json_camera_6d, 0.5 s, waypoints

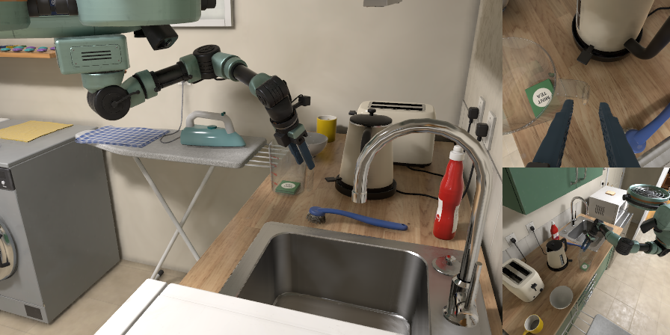R 147 -15 1147, 40 68 62, 59 32 -74, 34. Camera 1447, -2 -93 -37
{"arm": {"position": [0.147, -0.015, 1.147], "rotation": [0.701, -0.660, 0.269, 0.589, 0.324, -0.741], "gripper": 0.034}}

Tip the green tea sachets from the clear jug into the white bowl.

{"arm": {"position": [0.171, 0.028, 1.184], "rotation": [0.700, -0.662, 0.269, 0.589, 0.321, -0.741], "gripper": 0.034}}
